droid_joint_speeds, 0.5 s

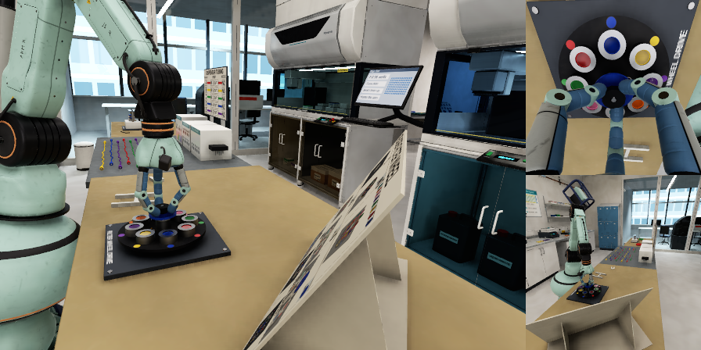R joints 61 1 132 12 43 157, 151 -285 81, 0 -1 -100, -69 72 -1, 22, tips 0 -18 146, 19 6 146, -14 14 145. Torso joints 232. Base. Camera -86 -878 328, 63 73 -27, 76 -65 4

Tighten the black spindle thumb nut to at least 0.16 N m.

[0.00, 0.00, 0.00, 0.00, 0.00, 0.00, 0.80, 0.000, -0.035, 0.014, 0.054, 0.004, 0.022, -0.030, 0.040, 0.019, 0.000, 0.000, 0.000, 0.000]
